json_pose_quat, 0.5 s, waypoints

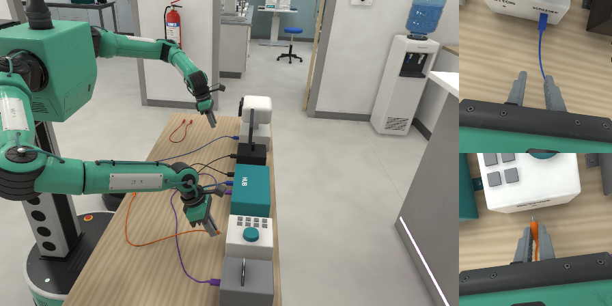R 697 -401 869, 41 0 -91, -1 -100 -1, 10. L 625 206 928, 35 0 -94, -1 -100 0, 28. Base. Camera 775 -1108 1573, -5 85 -52, 100 8 4
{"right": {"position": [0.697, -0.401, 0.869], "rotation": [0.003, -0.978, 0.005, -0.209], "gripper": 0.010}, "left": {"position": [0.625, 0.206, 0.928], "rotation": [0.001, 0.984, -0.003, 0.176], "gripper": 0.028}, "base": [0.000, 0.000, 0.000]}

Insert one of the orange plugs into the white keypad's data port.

{"right": {"position": [0.704, -0.407, 0.870], "gripper": 0.000}}
